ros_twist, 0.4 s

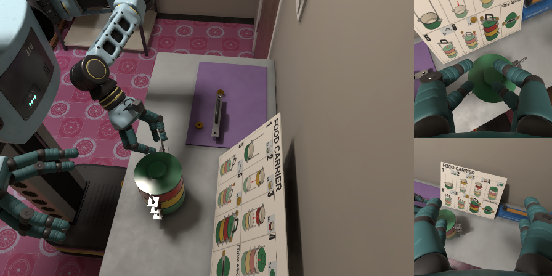R 370 -346 453, 87 17 -45, 25 -96 12, 112, tips 19 -66 131, 19 66 131, -19 66 131, -19 -66 131. L 443 -117 253, 60 -30 -74, -45 -89 0, 28, tips 19 22 131, 19 -22 131, -19 -22 131, -19 22 131. Base. Camera 616 -524 916, -5 55 -83, 100 10 0

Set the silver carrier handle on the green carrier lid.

right_twist: {linear: {x: 0.001, y: 0.003, z: 0.000}, angular: {x: 0.00, y: 0.00, z: 0.00}}
right_gripper: {position: 0.112}
right_thumb: {thumb_x: 0.000, thumb_y: 0.000, thumb_z: 0.000}
right_index: {index_x: 0.000, index_y: 0.000, index_z: 0.000}
right_middle: {middle_x: 0.000, middle_y: 0.000, middle_z: 0.000}
right_ring: {ring_x: 0.000, ring_y: 0.000, ring_z: 0.000}
left_twist: {linear: {x: 0.112, y: 0.242, z: -0.058}, angular: {x: 0.04, y: 0.04, z: -0.78}}
left_gripper: {position: 0.028}
left_thumb: {thumb_x: 0.000, thumb_y: 0.010, thumb_z: 0.002}
left_index: {index_x: 0.000, index_y: -0.021, index_z: 0.005}
left_middle: {middle_x: 0.000, middle_y: -0.021, middle_z: 0.005}
left_ring: {ring_x: 0.000, ring_y: 0.019, ring_z: 0.006}
cmd_vel: {linear: {x: 0.000, y: 0.000}, angular: {z: 0.000}}
